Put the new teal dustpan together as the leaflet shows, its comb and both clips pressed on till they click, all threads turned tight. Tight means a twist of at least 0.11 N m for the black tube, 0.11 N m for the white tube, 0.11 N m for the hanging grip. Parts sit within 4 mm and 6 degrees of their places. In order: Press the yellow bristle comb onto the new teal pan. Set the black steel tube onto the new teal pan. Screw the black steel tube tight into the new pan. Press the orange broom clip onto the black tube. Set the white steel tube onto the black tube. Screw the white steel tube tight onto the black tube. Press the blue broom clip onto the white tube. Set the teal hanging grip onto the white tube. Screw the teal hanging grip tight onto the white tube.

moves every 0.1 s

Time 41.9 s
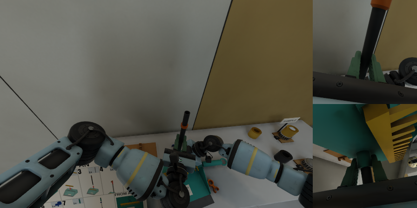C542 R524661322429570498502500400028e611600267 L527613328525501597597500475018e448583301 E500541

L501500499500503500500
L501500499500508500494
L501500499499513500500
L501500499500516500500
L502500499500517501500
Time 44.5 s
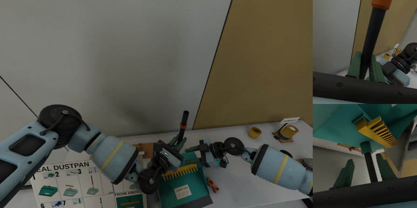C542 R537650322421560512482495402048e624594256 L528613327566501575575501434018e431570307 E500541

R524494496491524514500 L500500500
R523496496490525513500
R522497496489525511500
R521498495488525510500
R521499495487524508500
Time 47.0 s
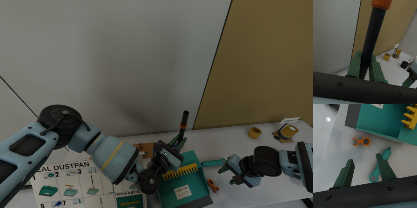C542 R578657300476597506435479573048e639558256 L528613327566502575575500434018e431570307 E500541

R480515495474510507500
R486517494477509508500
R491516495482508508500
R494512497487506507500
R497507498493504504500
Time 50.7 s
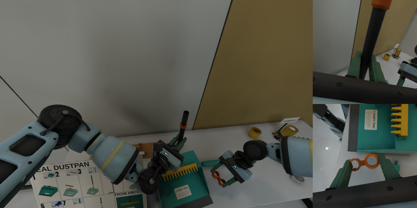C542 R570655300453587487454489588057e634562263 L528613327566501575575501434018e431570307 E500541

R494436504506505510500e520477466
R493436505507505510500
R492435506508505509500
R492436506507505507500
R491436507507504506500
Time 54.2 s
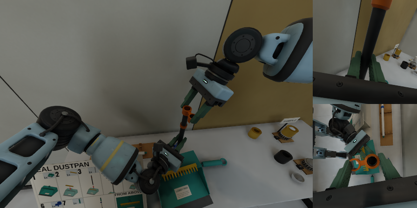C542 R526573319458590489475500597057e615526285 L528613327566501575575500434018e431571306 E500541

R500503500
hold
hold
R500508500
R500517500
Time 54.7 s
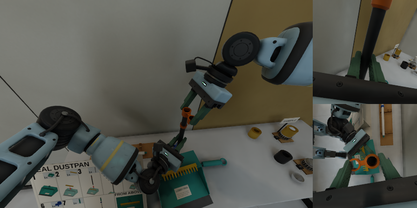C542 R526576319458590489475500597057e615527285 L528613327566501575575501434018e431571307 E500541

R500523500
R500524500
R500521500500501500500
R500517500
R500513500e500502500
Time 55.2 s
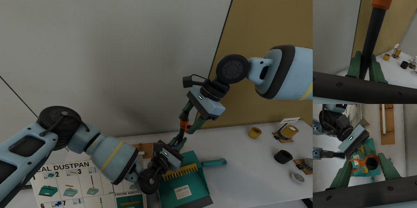C542 R526587319458590489475500597057e615532286 L528613327566501575575500434018e431571306 E500541

R500511499
R500511499
R500514499
R500517500
R500518499
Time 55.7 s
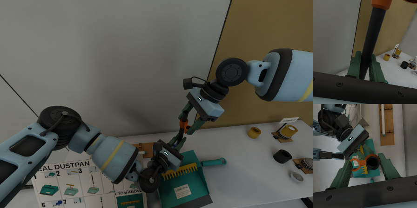C541 R526588320457590490476499597057e616533287 L528613329566501575575500434018e431571307 E500541

R500518500
R500517500
R500512500
R500507500
R500504500
R500501500
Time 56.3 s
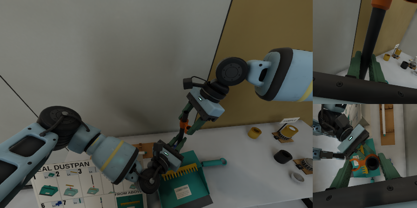C542 R526587319457590490476500597057e616533286 L528613328566501575575500434018e431571307 E500541

hold
hold
R500501500500500499525 L500499500500500500540
L500499500500500500540
R500500500 L500500500500500500540
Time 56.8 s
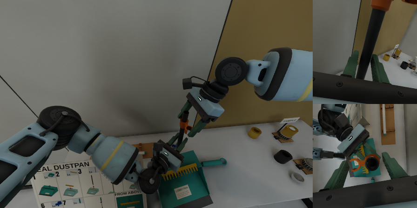C542 R526588319458590489476500597080e615533287 L528613328566501575575500434035e431571307 E500541

hold
hold
hold
hold
hold
R507498501 L497495496
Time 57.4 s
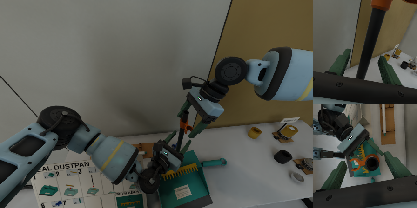C542 R526587319458590489475500597082e615532287 L528613327566501575575500434060e431571307 E500541

R518494502 L492486490
R525491503502497503500 L484475483499504498500
R524491503506492509500 L476466477496510496500
R517493502510488513500 L465466481493516496500e444457495
R509495502513485515500 L454473492493520499500e429448484
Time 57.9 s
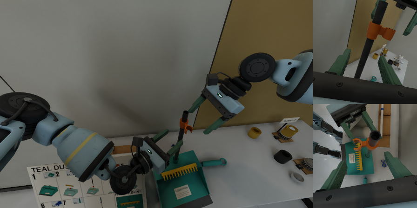C542 R537583320447584493464485592082e625536278 L515598319578503563563493423060e414559306 E500541

R503497502515483515500 L446485503496521505500e424449471
R502497501516482514500 L443498512500519512500e431455463
R502497501516482513500 L446509517502516519500e443470460
R503498501517482512500 L452518519503514523500e452490461
R503498501516484511500 L459521518502511523500e464507467
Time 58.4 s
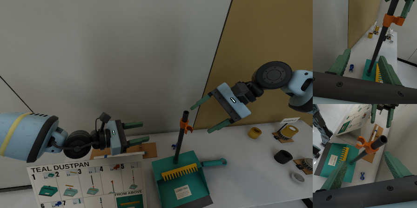C542 R538581320430571496445449566082e632545270 L488600326589528537536508407060e380541288 E500541

R502498501514487509500 L468520515501507520500e476514476
R501498501512490507500 L477517511500506516500e482524481
R502499500511491506500 L480517510499505515500e487527484
R502499500513489507500 L474522513497506519500e494516492
R502497501518486508500 L469526516496507524500
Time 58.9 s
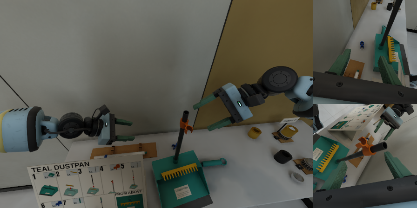C541 R539580321421562498442428538082e634549266 L474610334577557527521517404060e371551279 E500541

R503500501521485509500 L468534515493507526500
R503498501522485510500 L469536514492506526500
R503498500522486509500e504507492 L471540512490505526500
R503498501523487509500 L474543510488504527500
R503499501524488509500 L477546507487502526500
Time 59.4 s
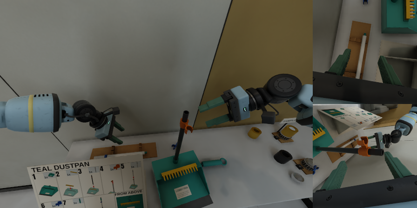C542 R541579321413549499451413490082e636554262 L459631341543590508506506400060e381548289 E500541

R503501501524488509500 L480549505487501526500
R503500501525489509500 L484550503487500524500e545510531
R502501501525490509500 L488548501489498522500e547516527
R500502500525491509500 L492540500492498518500
R497500500526492509500 L496529500494499512500
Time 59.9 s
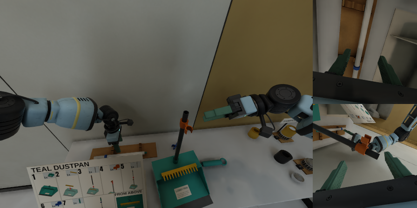C542 R541580321406534502471423443082e637560258 L452655342505599489509488401060e403555303 E500541

R496501500526492509500e500510497 L498518499497499506500e514515505
R495500500526493509500e499510498 L499507499e503508501
R494499500526495510500e499513497
R494498500526495510500e497519496 L500499500500500500500
R495499501526496509500e494528496
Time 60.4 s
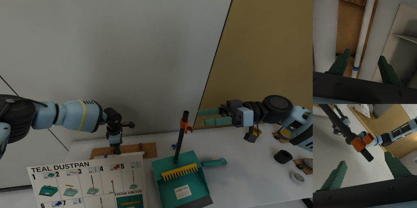C542 R538579322402517503489457410082e637567257 L451658342502599487510487401060e407559304 E500541

R495498501527498510500e492534494
R495500501525499509500e490537493
R495498501523500508500e487536494
R496497500518500507500e487530494
R497499500513500505500e490522496
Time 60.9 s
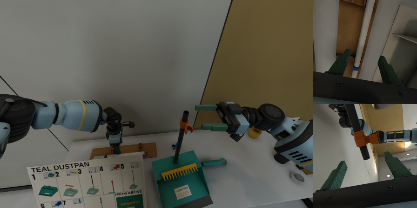C542 R536578322400502505494494400082e631585253 L451658342502599487510487401060e407559304 E500541

R498500501508500503500
R499500500
L500500500
hold
R500501500
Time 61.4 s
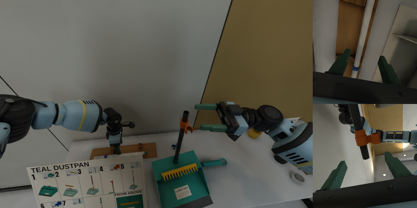C542 R536578322400499505495501400082e629588253 L451658341502599487510487401060e407559304 E500541

hold
L500502500500500500480
L499507500
L499515500
L499523500
L499528499
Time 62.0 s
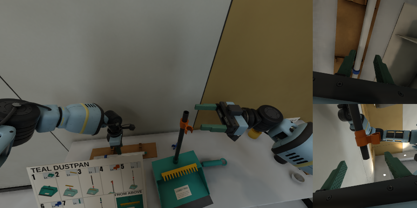C542 R536578322400499505495500400082e629588253 L451663341502599487510487401040e409563304 E500541

L499530499
L499529500500500501500
L500526500
L500521500
L500515500
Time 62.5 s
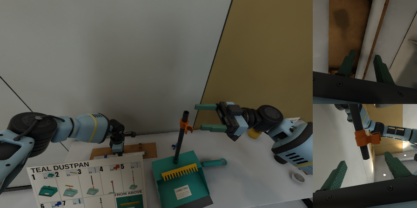C542 R536578322400499505495500400082e629588253 L450678341501599486510486401040e414574303 E500541

L499510500
hold
hold
hold
hold
L500500500500500500460
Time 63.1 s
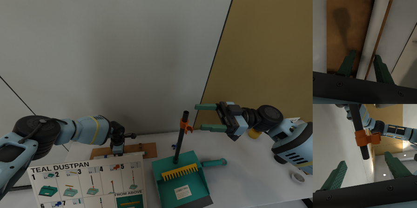C542 R536578322400499505495500400082e629588253 L450681341501599487510487401040e415576302 E500541

hold
hold
hold
hold
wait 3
L500487500
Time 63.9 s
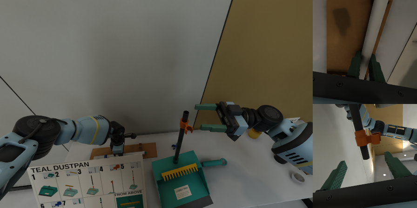C542 R536578322400499505495500400082e629588253 L450681341501599487510487401017e415576302 E500541

L500472500
L500455501501497499500
L501445500501494498500e477457501
L502438500501491497500
L503437499500488497500
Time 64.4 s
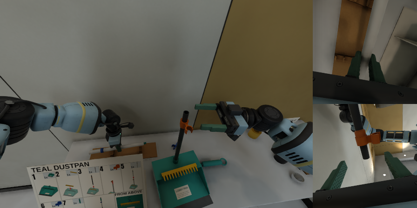C542 R536578322400499505495501400082e629588253 L451657341505599489518489402017e404557303 E500541

L505439498500486496500
L507438499501484495500
L508438499500482494500e479465487
L510438498500480493500e481467486
L512439497499479492500e482471484
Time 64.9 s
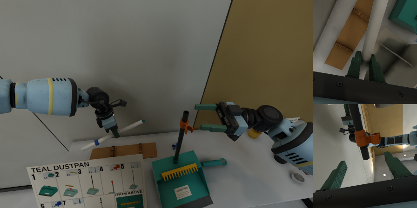C542 R536578322400499505495500400082e629588253 L455623340518598494546486412017e392538297 E500541

L513439497499477491500e483474483
L514440497498476490500e485476483
L514443495496475489500e486478483
L515444496495475489500
L516447496495475488500
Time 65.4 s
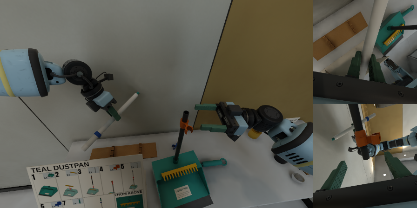C542 R536578322400499505495500400082e629588253 L462591337538593501576470442017e384525288 E500541

L516450496494476488500
L516453495493476487500
L516454495492477487500e494486487
L517455495491477487500e496484487
L517457495490478486500e497485488
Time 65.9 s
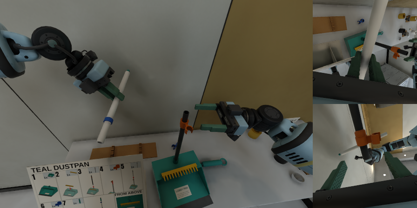C542 R536578322400499505495501400082e629588253 L471565335556582510582446484017e380518281 E500541

L517458495489479485500
L516460495488479485500
L517459494488480485500
L518460494487481484500
L519461494486482484500
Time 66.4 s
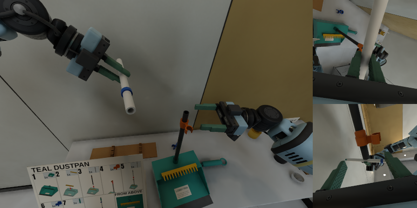C542 R536578322400499505495500400082e629588253 L480543331572567518561426527017e379511275 E500541

L519462494486482484500
L520463494485483483500
L522464494484484483500
L524465494484486483500
L527467494484487482500
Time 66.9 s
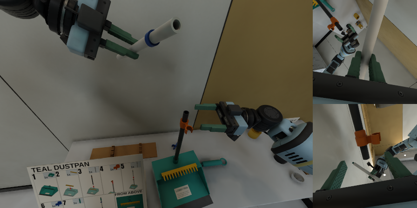C542 R536578322400499505495500400082e629588253 L492523328584548525524426563017e382504272 E500541

L530471494483487481500
L535478494482488481500
L538487495482489481500
L539502497482491481500
L538514500482492480500
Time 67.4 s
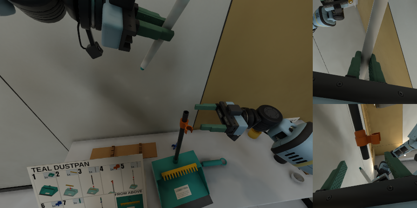C542 R536578322400499505495501400082e629588253 L510514324592527530486450586017e391495274 E500541

L535526502481493480500
L530531503482494480500
L526534503483495482500
L522533503485496483500
L516527502488498487500
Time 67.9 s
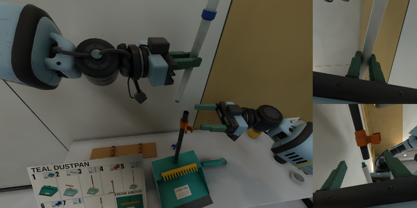C542 R536578322400499505495500400082e629588253 L526530326594505534466490594017e402509292 E500541

L511519502492499491500
L505509501
L502504500499500498500
L500500499
L500500500500500500500
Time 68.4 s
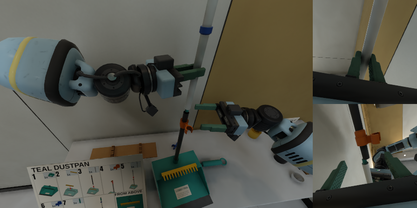C542 R536578322400499505495501400082e629588253 L529536326594500535465500594017e404519298 E500541

hold
R499500500500502500460
R494500498500507500460
R489500497500512499461
R483499499499515499500
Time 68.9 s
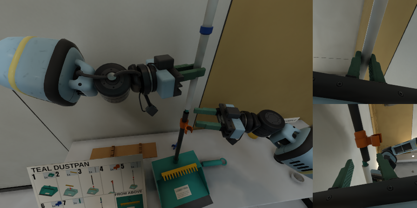C542 R532578321402500518482500402043e631588250 L529536326594500535465500594017e404518298 E500541

R479499501499516500500
R479499504500516500500
R482499505500514500500
R487499504500510500500
R492500503500506500500
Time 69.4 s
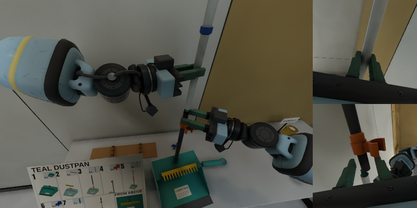C542 R523578323409500541459500409040e632583252 L529536326594500535465500594017e404518298 E500541

R497500502500503500500
hold
hold
hold
L500498500
L500496500
